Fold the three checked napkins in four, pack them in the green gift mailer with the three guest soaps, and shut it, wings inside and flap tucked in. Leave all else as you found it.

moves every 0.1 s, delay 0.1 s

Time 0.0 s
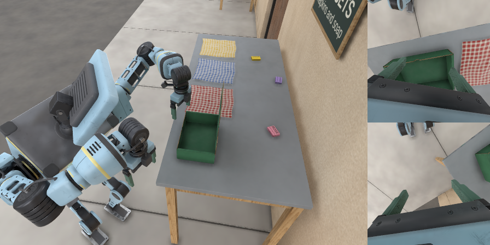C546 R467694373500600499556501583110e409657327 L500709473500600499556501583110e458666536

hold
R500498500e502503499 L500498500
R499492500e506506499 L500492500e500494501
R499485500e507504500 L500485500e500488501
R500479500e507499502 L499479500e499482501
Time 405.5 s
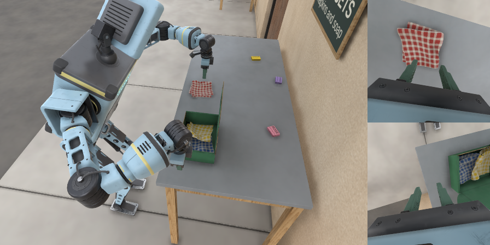C546 R502703390503599517517483597040e435665342 L537722571500600500517500599056e470669611

L501502505
hold
hold
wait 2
L499503500
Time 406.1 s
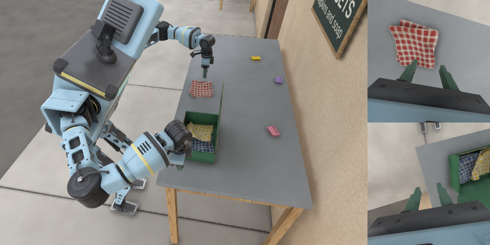C546 R502703390503599517517483597040e435665343 L538724574500600500517500599056e469670612

L498507500500499500497
L497514500500498500500
L496519500500497500496
L495522500500496500500
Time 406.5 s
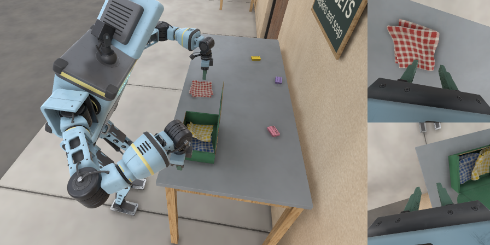C546 R502703390503599517517483597040e435665342 L537728574500600500515500599049e469670612

L494523500500495500497
L495522500500495500500
L496519500500495500500
L497515500500496500500
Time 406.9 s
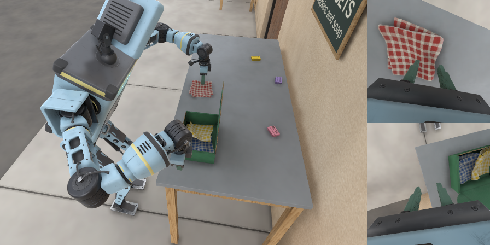C546 R502703390503599517517483597040e435665342 L535738574500600500507500600046e468673613

L498513500500497500500
L500511500500498500500
L500510500500499500497
L500507500
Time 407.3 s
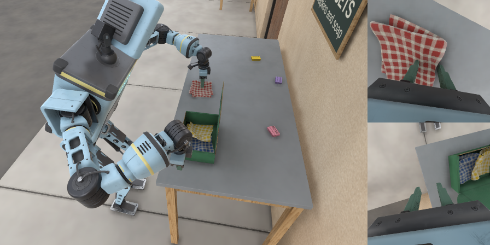C546 R502703390503599517517483597040e435665342 L534744574500600500503500600046e468675613

L500505500
hold
hold
hold
L500503500500500500496
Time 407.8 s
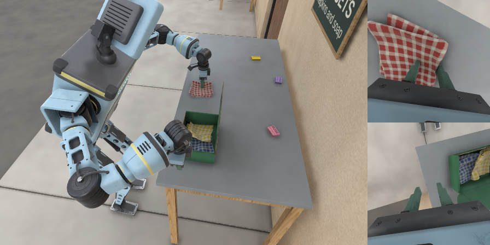C546 R502703390503599517517483597040e435665343 L534745574500600500503500600043e468675612

hold
hold
hold
L500503500501500501495
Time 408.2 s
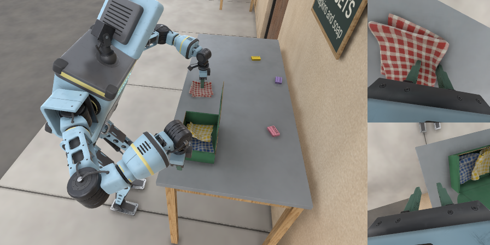C546 R502703390503599517517483597040e435665343 L534745574500600499503501600039e468675613

L500503499
L500503499501500500496
L500503498
L500503498501500500495
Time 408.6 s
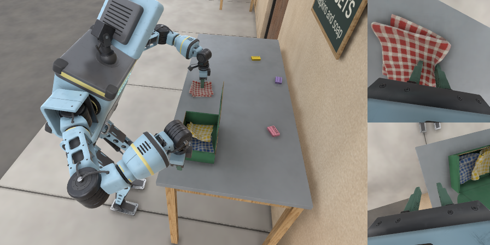C546 R502703390503599517517483597040e435665342 L534745573500600500503500600030e468675612

L500503496
L500503496500500500496
L499503496
L499503496500500501495e502498499
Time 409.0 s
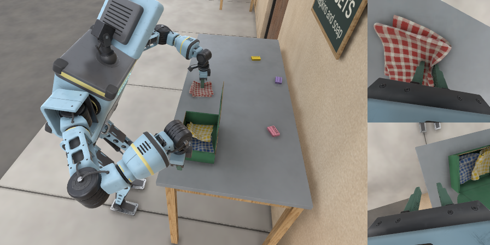C546 R502703390503599517517483597040e435665342 L534745572500600500503500600022e469676612

L499503496e504497498
L500503496500500500495
L500503496
L499503496500501500496
